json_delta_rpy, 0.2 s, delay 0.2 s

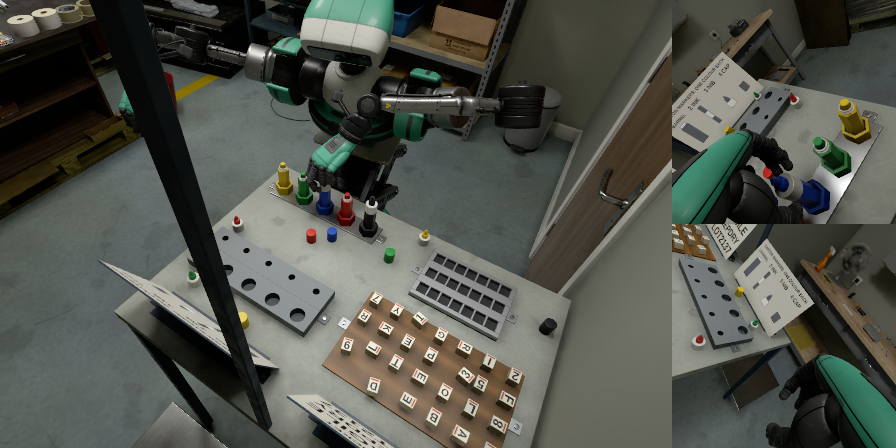R 548 -308 1062, 0 0 -100, 90 43 0, 17, tips 15 24 124, 15 69 125, 6 43 74, -10 40 66, -22 39 60. L 415 75 967, -1 0 -100, -85 52 1, 36, tips 15 -21 124, 24 -72 125, 6 -73 126, -10 -40 66, -22 -39 59. Base. Camera 1084 399 1639, -61 -26 -75, -43 90 3

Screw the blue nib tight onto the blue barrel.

{"left": {"position": {"x": 0.5, "y": -0.1, "z": 0.6}, "rotation": {"roll": 0.3, "pitch": 0.0, "yaw": 23.0}}}
